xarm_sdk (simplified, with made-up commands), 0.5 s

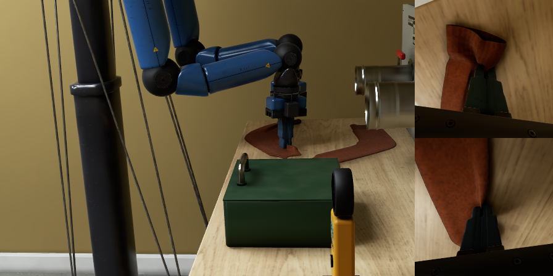R 416 -117 17, -5 -2 -100, 91 42 -5, 2. L 418 115 17, -5 2 -100, 88 -47 -5, 4. Base. Camera 469 -1682 453, -16 95 -25, 99 15 -6
right.set_servo_cartesian([416.3, -116.8, 17.1, -177.0, 0.0, 114.7])
right.set_gripper_position(21)
left.set_servo_cartesian([417.8, 114.8, 17.0, -177.0, 0.3, 61.8])
left.set_gripper_position(34)
base.move(0.0, 0.0, 0.0)

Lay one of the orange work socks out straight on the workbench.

right.set_servo_cartesian([416.6, -117.4, 16.4, -177.0, 0.0, 113.2])
right.set_gripper_position(3)
left.set_servo_cartesian([424.6, 115.4, 16.7, -177.2, 0.2, 60.5])
left.set_gripper_position(0)
base.move(-0.3, -0.1, 0.0)
